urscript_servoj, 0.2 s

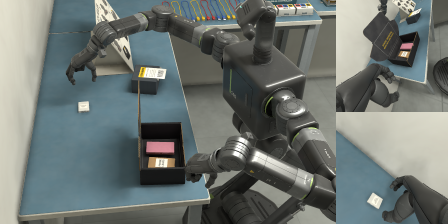R joints 98 65 -85 92 69 -71 41, 567 -406 140, -1 0 -100, 98 -21 -1, 65, tips 15 7 124, 24 86 125, 6 87 126, -10 40 66, -21 39 59. L joints 81 81 -58 122 110 -72 -19, 369 272 167, 0 0 -100, -50 87 0, 30, tips 15 -24 124, 24 -69 125, 7 -69 125, -10 -40 66, -22 -39 59. Torso joints 249. Base. Camera 810 1044 1175, -30 -71 -64, -92 38 1
servoj([1.7191, 1.1418, -1.4757, 1.5985, 1.1969, -1.2345, 0.7123]) # right
rq_move(83) # right
set_thumb([0.015, 0.007, 0.124]) # right
set_index([0.024, 0.086, 0.125]) # right
set_middle([0.006, 0.087, 0.126]) # right
set_ring([-0.010, 0.040, 0.066]) # right
set_little([-0.021, 0.039, 0.059]) # right
servoj([1.4136, 1.4214, -1.0074, 2.1288, 1.9217, -1.2566, -0.3298]) # left
rq_move(176) # left
set_thumb([0.015, -0.024, 0.124]) # left
set_index([0.024, -0.069, 0.125]) # left
set_middle([0.007, -0.069, 0.125]) # left
set_ring([-0.010, -0.040, 0.066]) # left
set_little([-0.022, -0.039, 0.059]) # left
set_torso([0.249])
set_base([0.000, 0.000, 0.0000])

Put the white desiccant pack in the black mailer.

servoj([1.6654, 1.1200, -1.5361, 1.5675, 1.1437, -1.1331, 0.7734]) # right
rq_move(84) # right
set_ring([-0.010, 0.040, 0.065]) # right
servoj([1.4194, 1.4211, -1.0033, 2.1284, 1.9257, -1.2625, -0.3273]) # left
rq_move(175) # left
set_index([0.025, -0.069, 0.125]) # left
set_little([-0.021, -0.039, 0.059]) # left
set_torso([0.247])
